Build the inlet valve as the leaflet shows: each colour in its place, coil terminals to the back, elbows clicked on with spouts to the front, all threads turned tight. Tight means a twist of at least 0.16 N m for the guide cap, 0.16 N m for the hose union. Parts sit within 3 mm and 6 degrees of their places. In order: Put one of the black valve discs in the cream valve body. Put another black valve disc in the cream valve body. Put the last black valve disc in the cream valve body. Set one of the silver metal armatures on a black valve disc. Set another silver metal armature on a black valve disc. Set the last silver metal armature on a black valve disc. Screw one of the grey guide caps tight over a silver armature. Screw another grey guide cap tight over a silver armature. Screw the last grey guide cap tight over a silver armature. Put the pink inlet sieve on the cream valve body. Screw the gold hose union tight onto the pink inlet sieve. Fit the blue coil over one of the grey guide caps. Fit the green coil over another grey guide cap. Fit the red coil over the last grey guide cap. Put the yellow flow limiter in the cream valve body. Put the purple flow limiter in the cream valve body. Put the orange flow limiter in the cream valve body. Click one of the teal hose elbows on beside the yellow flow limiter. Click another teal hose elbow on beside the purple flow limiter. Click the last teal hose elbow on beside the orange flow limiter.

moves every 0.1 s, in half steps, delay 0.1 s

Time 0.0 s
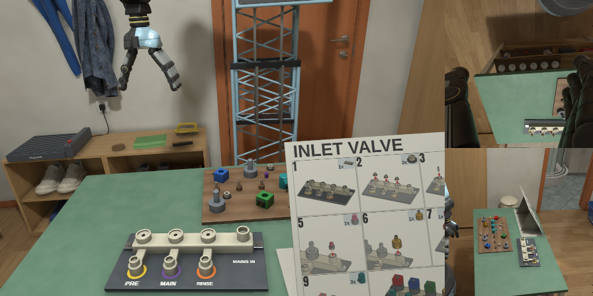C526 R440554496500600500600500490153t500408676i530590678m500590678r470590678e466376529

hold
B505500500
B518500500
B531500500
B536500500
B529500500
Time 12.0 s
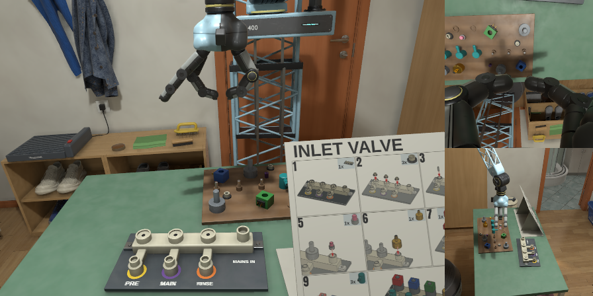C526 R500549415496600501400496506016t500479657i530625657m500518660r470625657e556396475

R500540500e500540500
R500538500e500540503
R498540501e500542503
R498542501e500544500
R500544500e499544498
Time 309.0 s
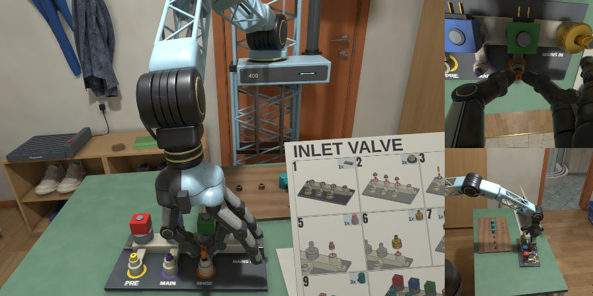C526 R488601354507600500600493494008t500483676i530600675m500514678r470594676e496483459

R498514501
R500512500
hold
hold
Rt500504499m500493498
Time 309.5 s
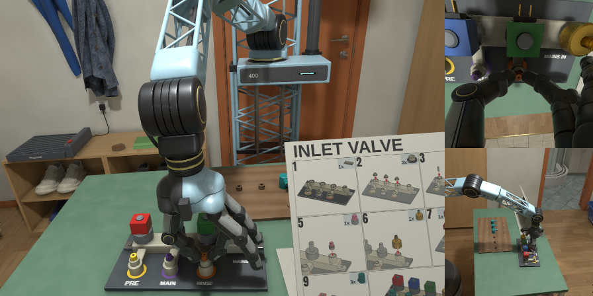C526 R488604354507600500600493494008t500483675i530600675m500514678r470594676e496485459

R500500500t500501499m500498499
Rt500499500m500501500
hold
Rt500499500m500501500
R501496502t500499500m500501500
R501478502t500496500i500503498m500504500r500504498
R505454506t500492500i500510494m500507500r500512494
R519434521t500490500i500515491m500510500r500516491
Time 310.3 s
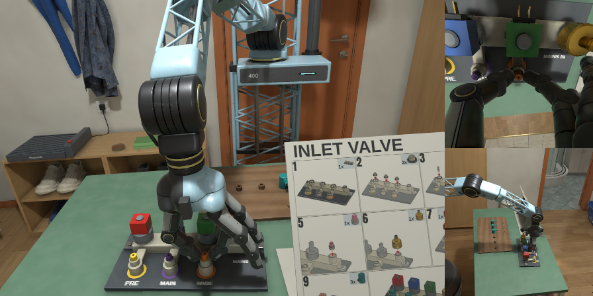C526 R489602354507600500600493494013t500481676i530600675m500517678r470595675e496483459

R537428537t500489500i500515490m500511500r500520488
R552438554t500493500i500512491
R562454563i500505496r500510493
R567466570i500506495r500508494
R569474573r500507495
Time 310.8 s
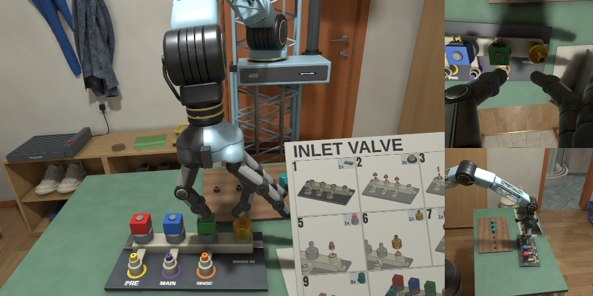C526 R499586365507600499600493494037t500469676i530617664m500529678r470618662e499462468

R570482574i500505496
R570490574i500505496
R570494574502502499500i500505496
R570498574502504499500i500503497
R570500574502510499500
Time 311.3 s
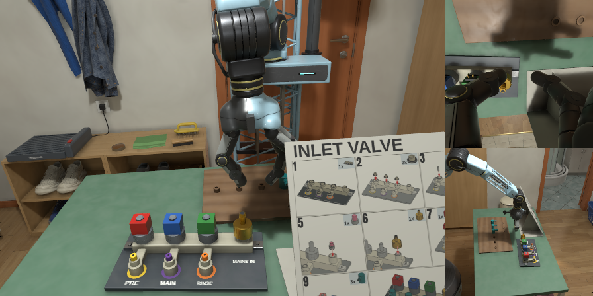C526 R518582385507600499600493493038t500469676i530622659m500530678r470625657e506443479

R570504574503516500500
R570508574503518500500i500501499
R572512573502518499500
R569518573502520499500
R568522571501524502500
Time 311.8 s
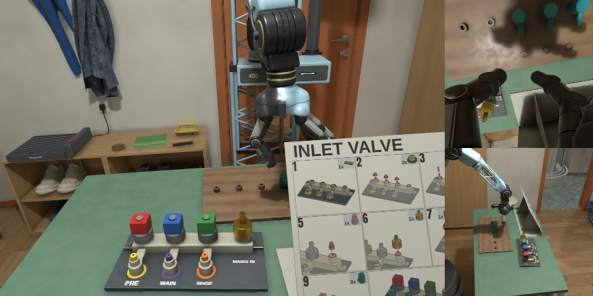C526 R537584406506600498598493479038t500469676i530624657m500530678r470625657e517431487

R567528570501526502500
R561534566503526500500
R544540550502524499500
R528540529500520500500
R515526513500512500500
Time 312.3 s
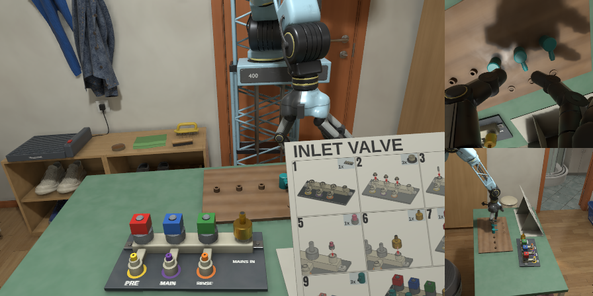C526 R553592423505600498590494457038t500469676i530624657m500530678r470625657e531427488

hold
hold
hold
R500516500
R500534500
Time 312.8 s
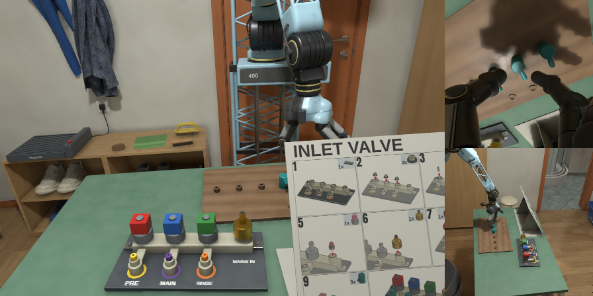C526 R555595425505600497587494452038t500469676i530624657m500530678r470625657e534428486

R499544498
R499542498
R500532500
R500522500
R501512502
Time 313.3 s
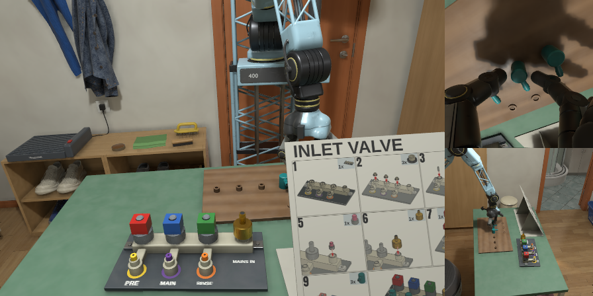C526 R555605425505600498588494452038t500469676i530624657m500530678r470625657e534434479

hold
R500500500
hold
Rt500501500m500498500
Rt500505500m500494500
hold
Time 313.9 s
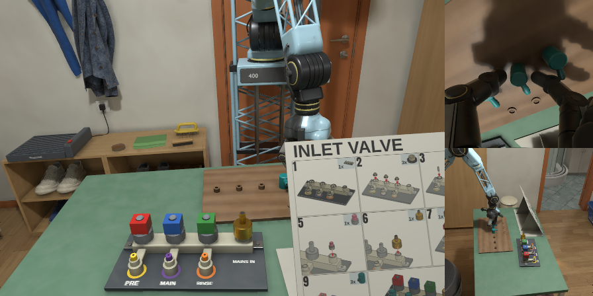C526 R555607425505600497588494452037t500469676i530624657m500529678r470625657e535435478

Rt500505500m500494500
Rt500505500m500494500
Rt500505500m500494500
Rt500501500m500498499
Rt500512495i500497503m500479491r500498501
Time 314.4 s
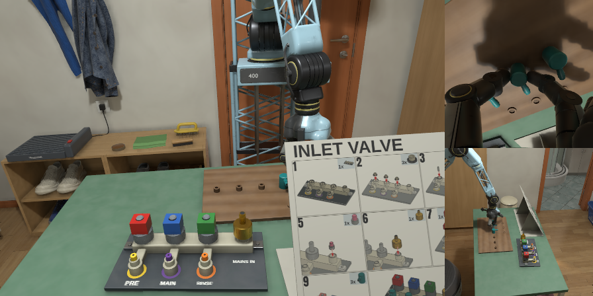C526 R555607425505600497588494452024t500475676i530624657m500522679r470625657e535435478

Rt500525489i500493506m500461479r500495504
Rt500536481m500449467r500493506
R500496500i500492506r500492506
R497480500i500492506m500450468r500492506
R492460496t500534483i500492506r500492506
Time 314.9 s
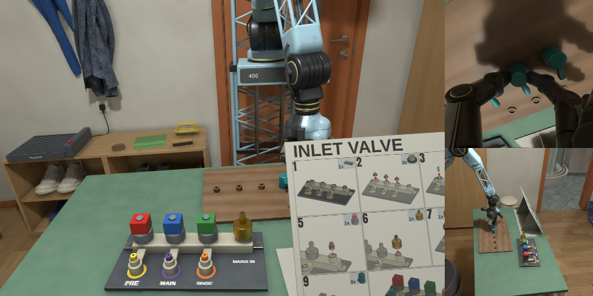C526 R555606425505600498588494452019t500477675i530616664m500519677r470616664e535435478

R474444482500502500500i500492505r500492505
R451440467i500492505r500492505
R432448454i500492505r500492505
R422458449502502499500i500492505r500492505
R419466444i500493504r500492504
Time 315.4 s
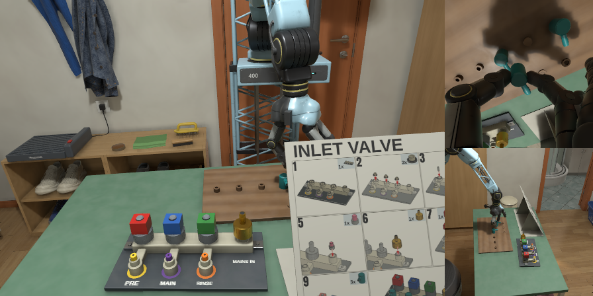C526 R543592417505600497587494451019t500477675i530604672m500519677r470605672e527429486

R417472443500504500500
R416478444
R416482444r500496501
R415484442
R415486442500502500500
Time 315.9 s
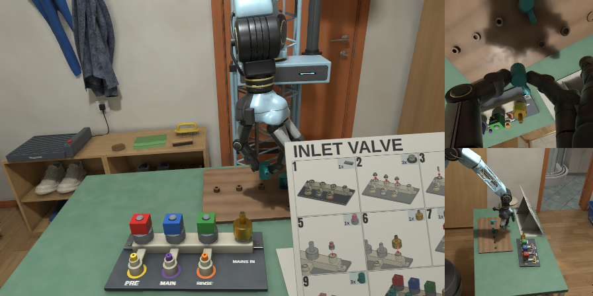C526 R521585402505600498586494450019t500477675i530599675m500519677r470596676e515433485

R415488442
R413490443498502501500
R415492442
R415494442498502501500
R415498442
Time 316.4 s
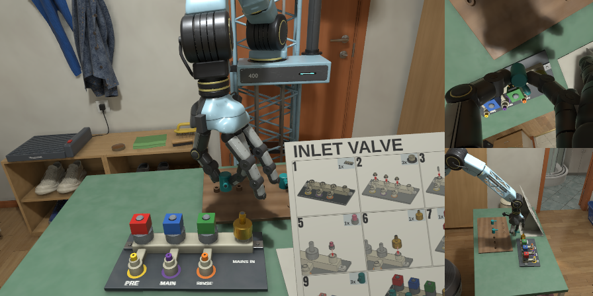C526 R498583386506600498585494448019t500477675i530599675m500519677r470594676e504443481

R413500443498502501500
R415504442
R415506442498502501500
R415512442
R416516444498504501500
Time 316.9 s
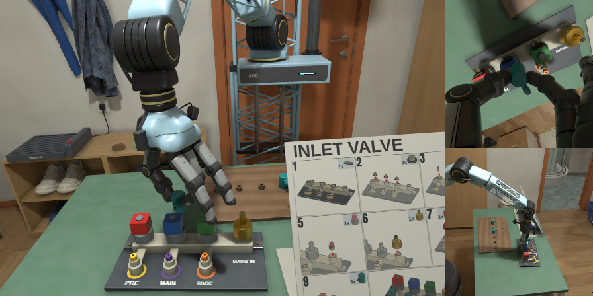C526 R474583370505600498585494447019t500477675i530599675m500519677r470594676e494459473

R419526444
R425536449498502501500
R446544463498502501500
R469544476
R487528490
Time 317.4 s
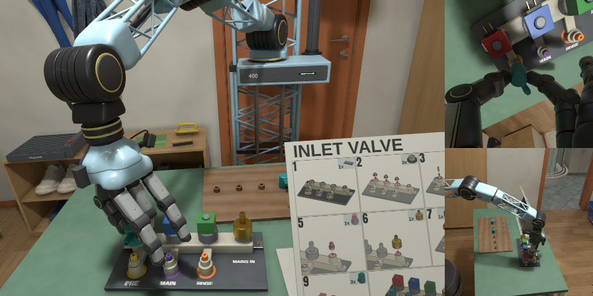C526 R455592357506600498583494445019t500477675i530599675m500519677r470594676e488484463

hold
hold
hold
R502508499500504500500
R500516497500506500500
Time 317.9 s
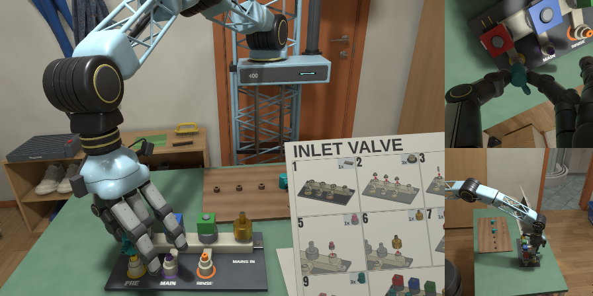C526 R454595357505600497583494445019t500477675i530599675m500519677r470594676e487487462

R502524499
R502530499
R501528502
R500522500
R500510500
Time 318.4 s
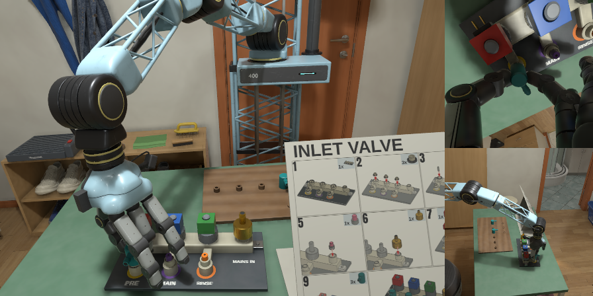C526 R455602356505600497582494443019t500477675i530599675m500519677r470594676e487491461

hold
hold
R501508502
R501514502
R501520502
R501524502
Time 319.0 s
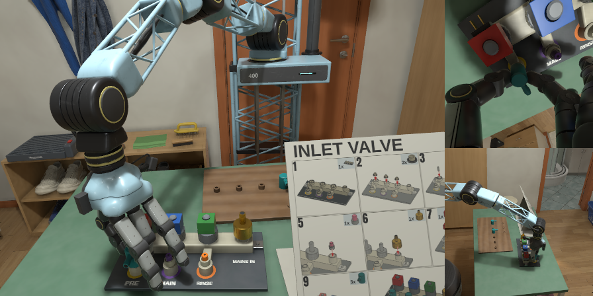C526 R455602356505600497582494443019t500477674i530599675m500520677r470594676e487492461

R501528502
R503530500
hold
R503526500
R503518500
R501508502
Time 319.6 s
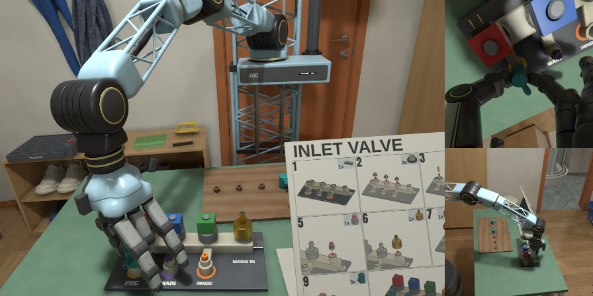C526 R454603356505600496582494443019t500478674i530599675m500520677r470594676e487493461

R501500502
R501494502
R503492500
hold
R501492502
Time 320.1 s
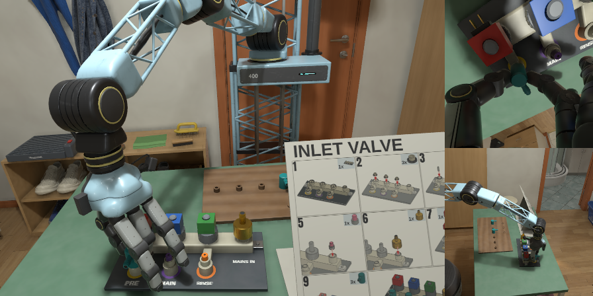C526 R455602356505600497582494443019t500477675i530599675m500519677r470594676e487492461

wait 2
Rt500518493m500472487
Rt500500501m500499500
Rt500499500m500501500
hold
Rt500500499
Rt500500499i500502499m500500499r500502499
Rt500495499i500505497m500505499r500506498
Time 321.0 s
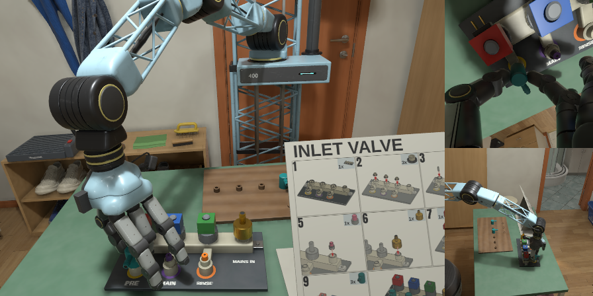C526 R455602356505600497582494443025t500475675i530599675m500522678r470594676e487491461

Rt500492500i500515491m500508500r500517491
Rt500492501i500516490r500520489
Rt500496501i500515490m500504501r500519488
R500486500t500500501i500511491r500513490
R500458500i500508493r500509493
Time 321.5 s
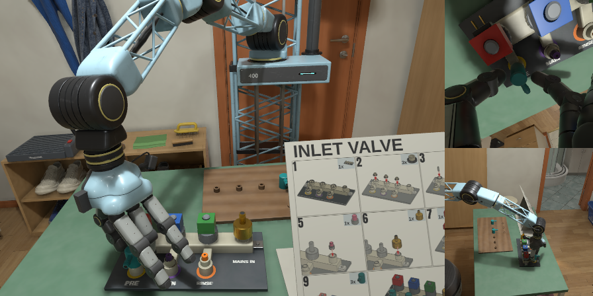C526 R455601356505600497582494443039t500467675i530617664m500530678r470617664e487491461

R516438511r500506495
R544434527m500499500
R570444542501498502500
R586462549501496502500r500501499
R593478555502496499500
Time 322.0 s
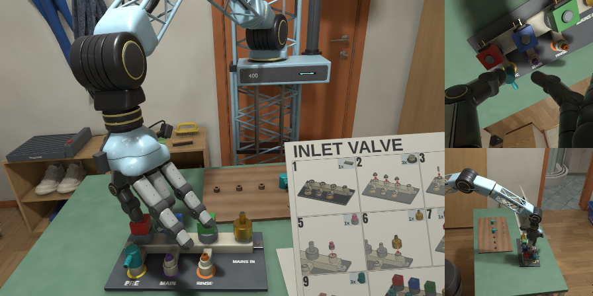C526 R465587363504600497582495444038t500469676i530619662m500529678r470623659e491473466

R594488556i500505496
R597492556502498499500r500502498
R598496555502498499500i500505496
R597498556502498499500i500504496
R594502556502498499500
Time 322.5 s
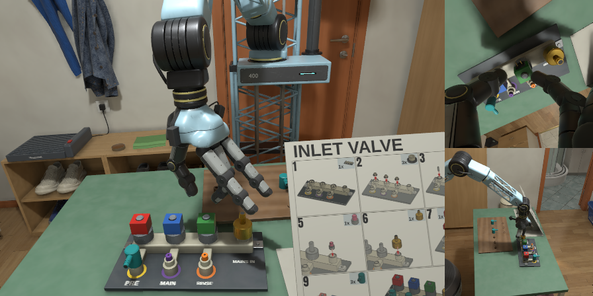C526 R491584378504600497584495445038t500469676i530623659m500529678r470623659e501452475

R595504558502496499500r500503497
R595504558
R596506555502498499500
R596506555502498499500
R596508555
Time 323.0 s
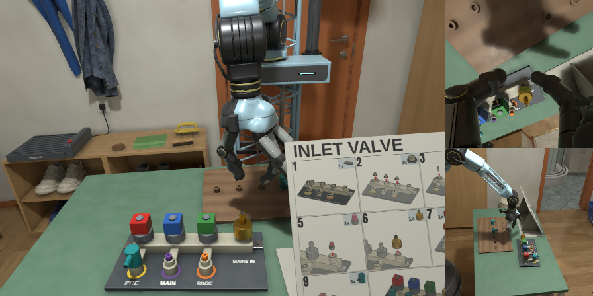C526 R517586393504600497585495447038t500469676i530625657m500529678r470623659e512439481

R594510556502498499500
R595512558
R595512558500498500500
R595512558500496500500
R594514556
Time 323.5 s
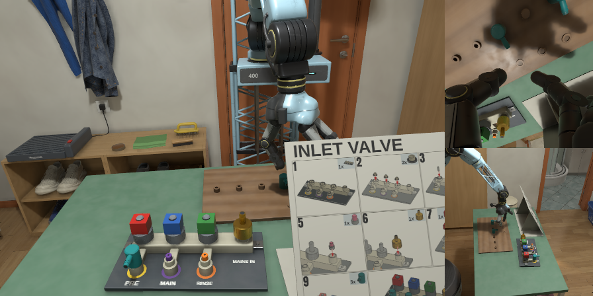C526 R543588409504600497586495449038t500469676i530625657m500529678r470622659e526431484

R593518555502498499500
R594518553502496499500
R585520548
R566522540500496500500
R541518527
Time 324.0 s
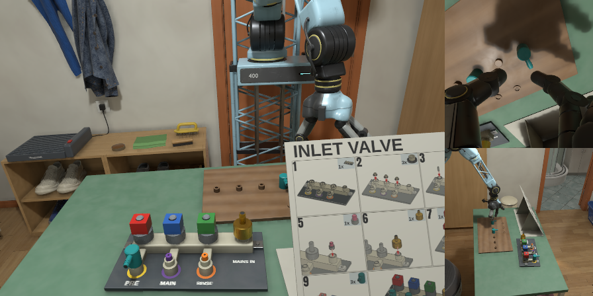C526 R567593423505600497587495451038t500469676i530625657m500529678r470622659e540428485

R516508511
hold
hold
R500500500
R501502502
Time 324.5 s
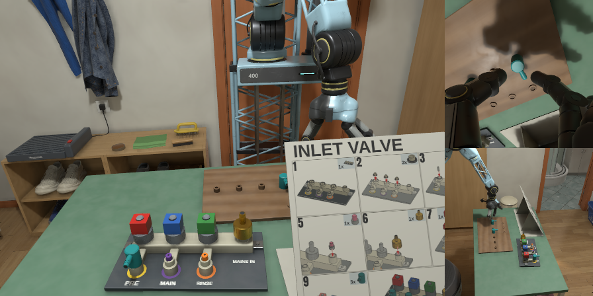C526 R570595425505600497588495452038t500469676i530625657m500529678r470622659e544428485

R501516502
R501532502
R500542500
R500542500
R500534500
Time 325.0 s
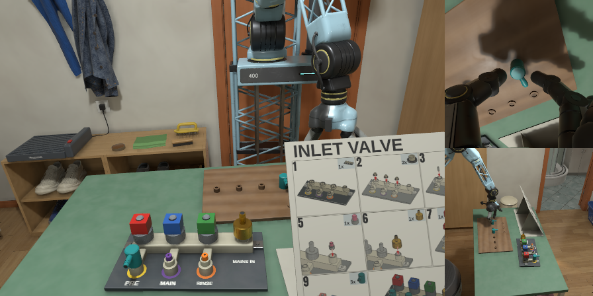C526 R571602425505600498588495452038t500469676i530625657m500529678r470622659e545431481

R500524500
hold
hold
R500500500
hold
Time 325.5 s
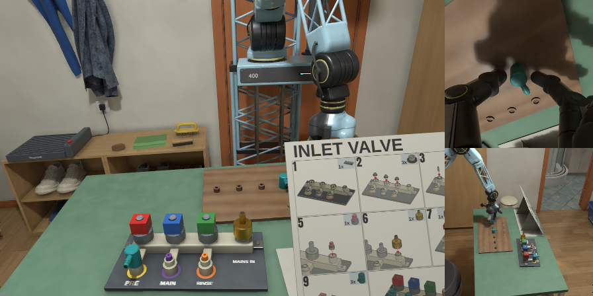C526 R571606425505600498588495452038t500469676i530625657m500529678r470622659e546435477

R500500500t500502500m500498500r500502498
Rt500505500m500495500
Rm500495500
R499500498t500505500m500495500
Rt500505500m500495500
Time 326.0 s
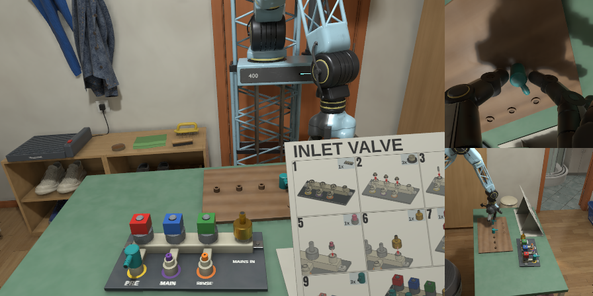C526 R571607425505600497588495452029t500473676i530625657m500525678r470621660e546435477

Rt500505500m500495500
Rt500505500m500495500
Rt500512495i500497503m500480492r500501499
Rt500525488i500493506m500461479r500498502
Rt500535481i500493506m500448466r500494505
R498496501i500492506m500450467r500492506
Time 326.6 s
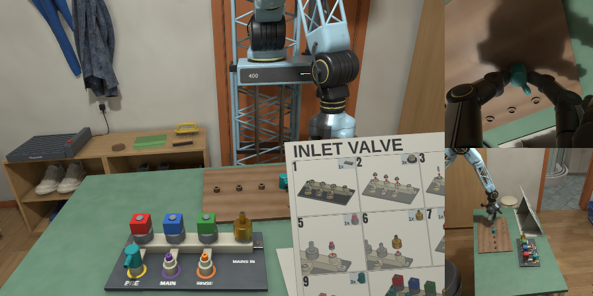C526 R570607425505600497588495452020t500477675i530622659m500520678r470620661e546435477

R495480496t500534482i500492506m500449467r500492506
R485460491i500492506r500493505
R459452473500502500500i500492505r500493504
R433454453i500492505r500494504
R418458440502502499500i500492505r500495503
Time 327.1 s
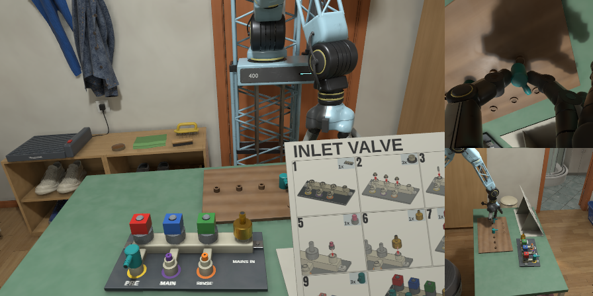C526 R566600423504600497587495452019t500478675i530610668m500520678r470609669e542431481

R412462439502504499500i500492505r500494503
R412468439i500492504r500496502
R412472439r500496502
R409474439500502500500i500496502r500496502
R409474439i500496502
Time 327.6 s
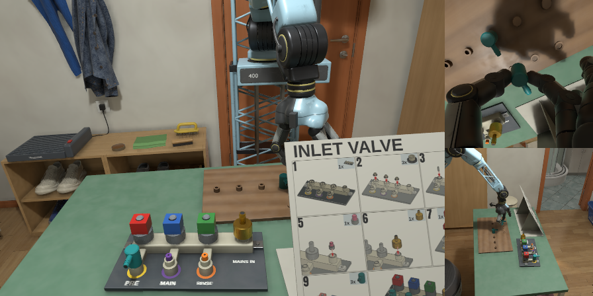C526 R543590406505600498586495450019t500478675i530598675m500520678r470602673e526433482

R411476437
R411480437498502501500r500497501
R410484436
R410484436498502501500
R410488436500502500500r500498501
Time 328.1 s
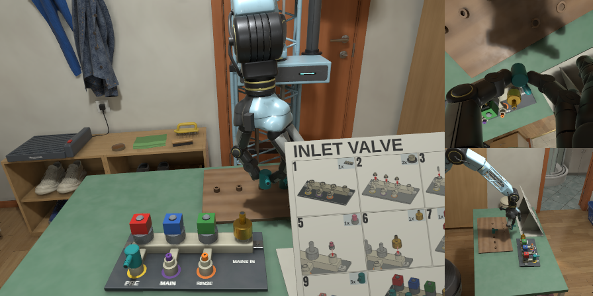C526 R519584389505600498586495449019t500478675i530595677m500520678r470596676e514440479

R408490437
R408494437498502501500
R408498437498504501500
R410504436
R410512436498502501500
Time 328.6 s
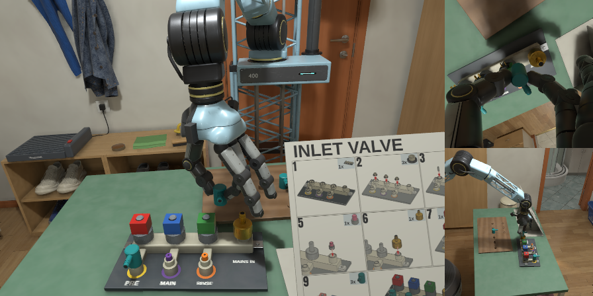C526 R494582372505600498585495447019t500478675i530595677m500520678r470595677e503453472

R412526439498502501500
R422538444498504501500
R444552460
R470554478
R488534491
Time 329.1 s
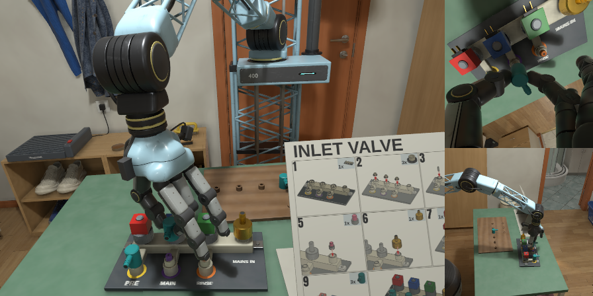C526 R473590357505600499583495445019t500478675i530595677m500520678r470594677e495477462

hold
hold
hold
R501508502498504501500
R501518502498506501500
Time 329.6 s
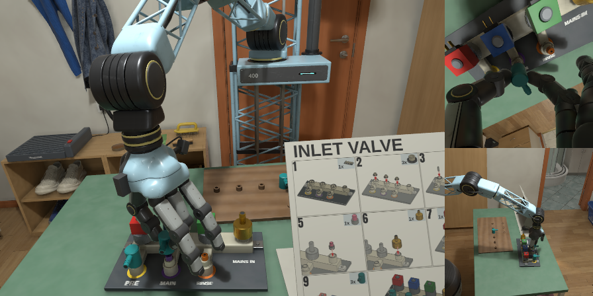C526 R471594355505600498583495445019t500478675i530595677m500520678r470594677e495480461

R500524500500504500500
R500530500
R500528500
R500522500
R500512500
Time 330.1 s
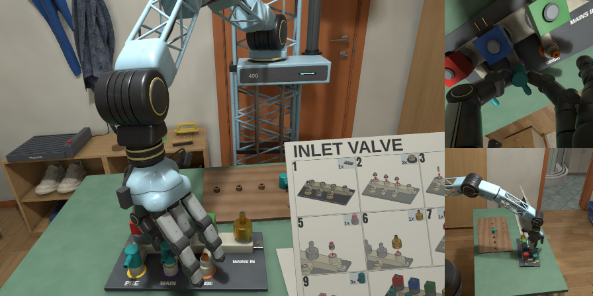C526 R471601356504600497582495442019t500478675i530595677m500520678r470594677e494483460

hold
hold
hold
R501508502
R501514502
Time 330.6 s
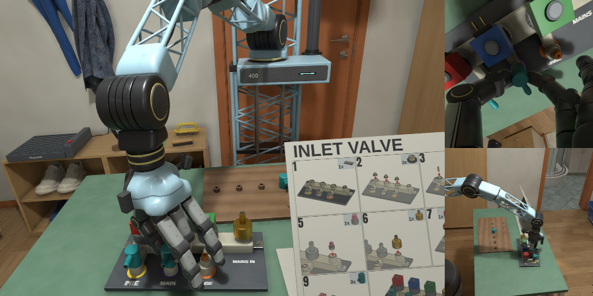C526 R471602355504600497582495443019t500478675i530595677m500520677r470594677e494484459

R501520502
R501524502
R501526502
R501528502
hold
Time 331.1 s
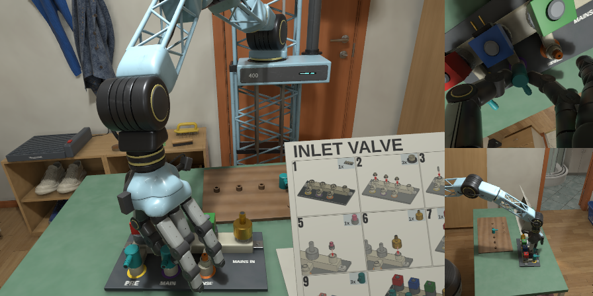C526 R471603355504600497582495443019t500479674i530595677m500521677r470594677e494485459

hold
R502516503
R502506503
R501500502
R501494502
R501492502
